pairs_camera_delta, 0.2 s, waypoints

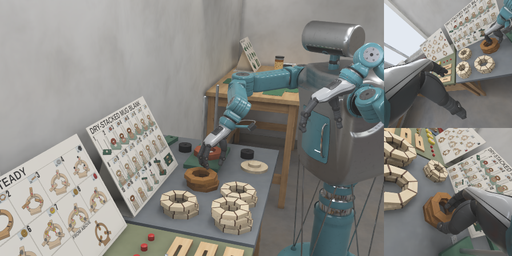R 76 127 1468, -3 95 32, -87 13 -48, 42, tips 15 18 124, 21 75 125, 4 75 125. L 363 -6 1165, -3 95 31, 97 -5 25, 96, tips 15 12 123, 21 -106 124, 4 -106 125. Base. Camera 652, 4 -95 -31

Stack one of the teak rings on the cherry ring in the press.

R: position x=-6 y=+12 z=+0 rotation rx=+0.0 ry=-0.7 rz=+0.3 grip=-4 thumb thumb_x=+0 thumb_y=+3 thumb_z=+0 index index_x=+0 index_y=-3 index_z=+0 middle middle_x=+0 middle_y=-3 middle_z=+0 | L: position x=-1 y=+0 z=-1 rotation rx=+0.1 ry=+0.0 rz=+0.1 | base forward=+0 left=+0 turn_left=+0.0
